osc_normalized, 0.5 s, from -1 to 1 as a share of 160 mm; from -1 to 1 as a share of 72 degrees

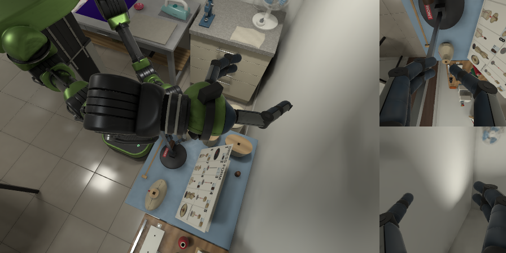R 831 -254 1651, 51 84 -20, -86 51 -6, 104, tips 0 -61 146, 12 60 147, -12 60 147. L 604 -207 1036, -9 -51 -86, 99 -16 0, 22, tips 0 20 146, 12 -19 147, -12 -20 147. Base. Camera 804 -492 1921, -16 39 -91, 92 39 1

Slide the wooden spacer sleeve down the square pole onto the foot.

[-0.006, -0.001, 0.003, 0.000, 0.000, 0.000, -0.65, 0.000, 0.000, 0.000, 0.000, 0.000, 0.000, 0.000, 0.000, 0.000, 0.043, 0.128, 0.007, 0.000, 0.000, 0.000, 0.57, 0.000, 0.014, 0.000, 0.000, -0.011, 0.000, 0.000, 0.016, -0.003, 0.000, -0.001, -0.001]
